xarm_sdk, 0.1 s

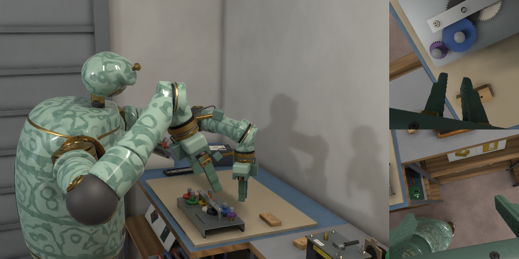R 399 -293 316, 39 14 -91, 34 -94 0, 110. L 530 70 121, 0 0 -100, 31 95 0, 20. Base. Camera 363 -1293 680, 1 97 -24, 100 -1 0
right.set_servo_cartesian([398.8, -293.1, 316.1, 179.8, -24.3, 20.0])
right.set_gripper_position(850)
left.set_servo_cartesian([530.2, 70.3, 121.0, 179.8, 0.1, 161.8])
left.set_gripper_position(155)
base.move(0.0, 0.0, 0.0)

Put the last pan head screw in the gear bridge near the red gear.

right.set_servo_cartesian([399.0, -293.0, 315.6, 179.9, -24.3, 20.0])
left.set_servo_cartesian([557.5, 77.0, 118.5, 179.8, 0.1, 185.8])
base.move(0.1, 0.0, 0.0)
